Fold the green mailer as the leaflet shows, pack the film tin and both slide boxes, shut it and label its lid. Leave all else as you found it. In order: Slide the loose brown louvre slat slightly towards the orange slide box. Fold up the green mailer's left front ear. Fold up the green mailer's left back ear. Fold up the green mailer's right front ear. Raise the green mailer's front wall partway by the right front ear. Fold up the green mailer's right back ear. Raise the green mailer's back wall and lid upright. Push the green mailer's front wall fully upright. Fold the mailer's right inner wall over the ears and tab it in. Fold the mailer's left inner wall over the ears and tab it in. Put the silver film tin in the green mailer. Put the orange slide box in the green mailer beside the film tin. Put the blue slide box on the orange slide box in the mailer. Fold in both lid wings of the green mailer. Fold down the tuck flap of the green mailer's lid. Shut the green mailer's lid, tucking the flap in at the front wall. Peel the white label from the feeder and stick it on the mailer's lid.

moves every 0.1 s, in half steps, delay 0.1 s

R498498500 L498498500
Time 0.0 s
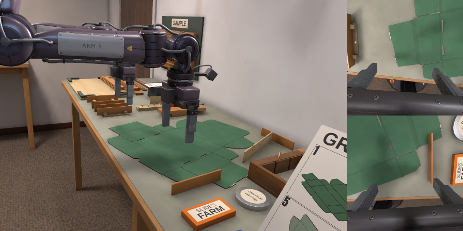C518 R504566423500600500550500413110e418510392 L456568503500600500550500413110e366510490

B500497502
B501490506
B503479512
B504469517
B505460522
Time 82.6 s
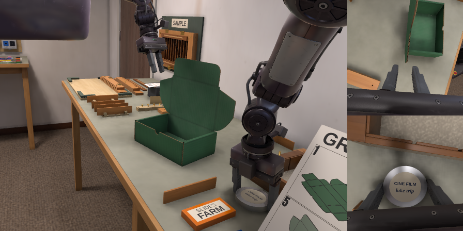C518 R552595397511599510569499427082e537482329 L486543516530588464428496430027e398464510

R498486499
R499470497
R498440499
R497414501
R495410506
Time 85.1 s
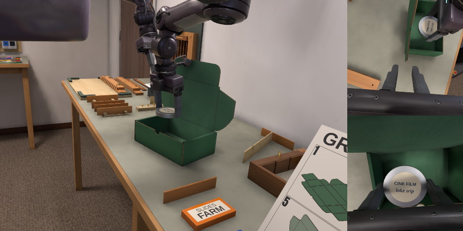C518 R498569475512599509569499427082e524483404 L486543517530588464428496431027e398464510

hold
hold
hold
hold
hold
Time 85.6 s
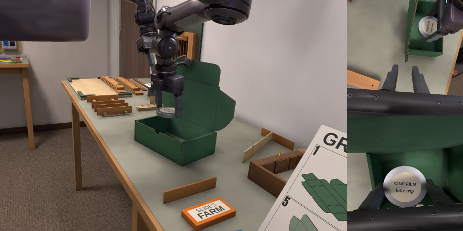C518 R498569474512599510569499427082e524483404 L486543517530588464428496431027e398464510

hold
hold
R499538497502502501500
R497578501500504500500
R496594503500504500500
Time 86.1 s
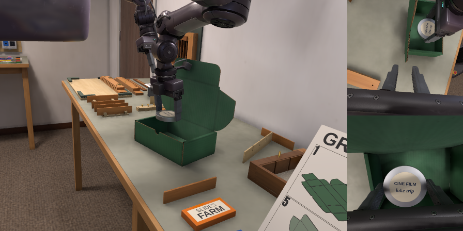C518 R498575474511599510568500426082e523485404 L486543516530588464428496431027e398464510

R496588503501504498500
R496568498503504499500
R499544497
R502524496
R500514496500500500510
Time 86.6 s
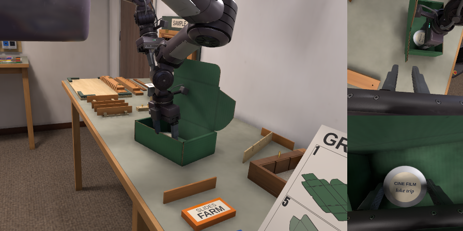C518 R498593475512599510566500425082e517495405 L486543517530588464428496431027e398464510

hold
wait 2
R499498497
hold
hold
R499470497e506482505
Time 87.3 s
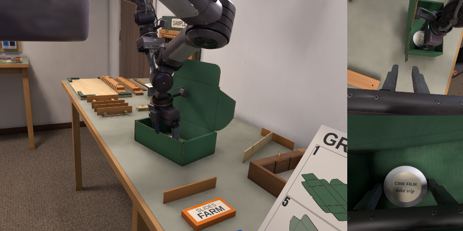C518 R497595475512599510566500425092e516496406 L486543517530588464428496431027e398464510

R499438497e516468503
R502412496500502500500e522462501
R502404492500504500500e523460498
R511418472500504500500
R521442446500504500476
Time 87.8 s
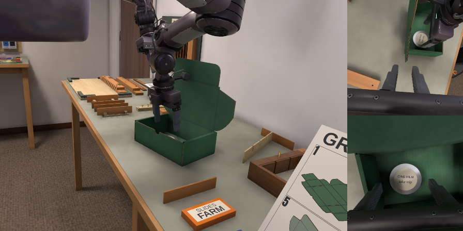C518 R498578475512599510565500424092e521488405 L486543517530588464428496431027e398464510

R533468421500504500500e551476444
R540484406500504500500e554472433
R542494398497504501500e550480422
R540494397497504501500e542492416
R539492399500504500500e537490407
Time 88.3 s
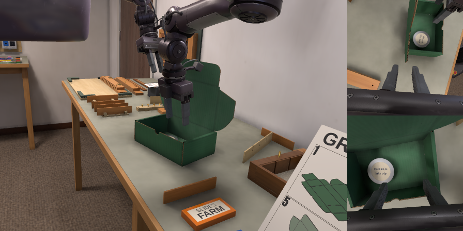C518 R506569454513599510562500421068e535481388 L486543516530588464428496431027e398464510

R539494399500506500500e531492402
R534502399e521494404
R526514397500504500500e513496402
R520520397500504500500e505496401
R516524395499504502500e496498396
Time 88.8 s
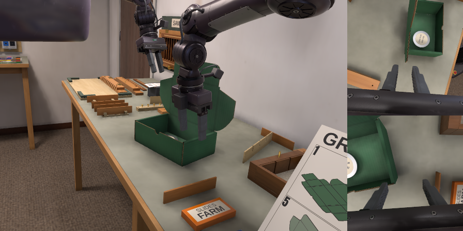C518 R516569427513599509558500419068e543479360 L486543516530588464428496431027e398464510

R516526397500504500500e488498395
R516528395498504499500e480498393
R516526397500504500500e470488395
R516526397500506500500e465478397
R516526397e458472403
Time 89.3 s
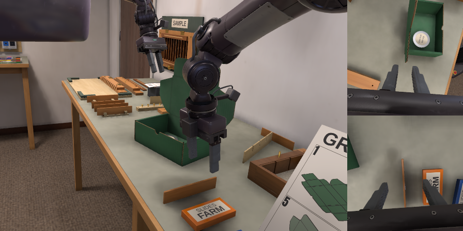C518 R521577399513599508555500417068e539477330 L486543516530588464428496431027e398464510

R513524402500504500500e456468415
R508514440
R502504481
hold
hold
